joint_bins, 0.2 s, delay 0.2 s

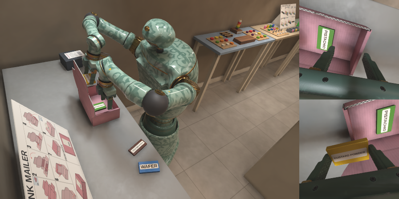R joints 132 41 -96 122 132 -106 115, 473 -150 988, 25 -1 -97, 3 100 -1, 84. L joints 129 23 -98 108 142 -102 117, 456 53 967, 1 -2 -100, -4 100 -2, 64. Torso joints 195. Base. Camera 712 702 1636, -47 -58 -67, -84 53 13

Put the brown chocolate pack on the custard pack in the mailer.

128 124 128 127 127 130 130 192 132 158 122 148 126 126 130 156 128 128 128 128
